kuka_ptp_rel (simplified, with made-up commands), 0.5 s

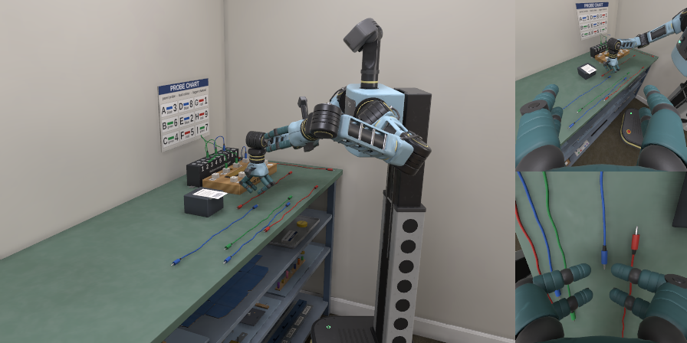R joints 48 17 -61 90 -130 100 -96, 459 -45 58, 0 1 -100, 90 -44 -1, 22, tips 19 -19 109, 19 19 109, -19 18 109, -19 -18 109. L joints 139 106 -111 82 -37 103 -160, 361 462 391, 31 -86 -40, -94 -34 0, 112, tips 19 66 131, 19 -66 131, -19 -66 131, -19 66 131. Torso joints 773. Base. Camera 443 1759 685, 1 -96 -28, -100 -1 0

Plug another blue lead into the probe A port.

R: PTP_REL {A1 0.13, A2 -2.85, A3 -1.38, A4 -5.40, A5 -1.58, A6 -3.02, A7 -1.26}
R: GRIP(11.5)
R: SET_thumb({thumb_x 0.0, thumb_y 5.0, thumb_z 0.0})
R: SET_index({index_x 0.0, index_y -5.6, index_z 0.1})
R: SET_middle({middle_x 0.0, middle_y -5.2, middle_z 0.4})
R: SET_ring({ring_x 0.0, ring_y 5.0, ring_z -0.1})
L: PTP_REL {A1 -0.01, A2 -0.06, A3 -0.07, A4 -0.16, A5 0.03, A6 0.04, A7 -0.11}
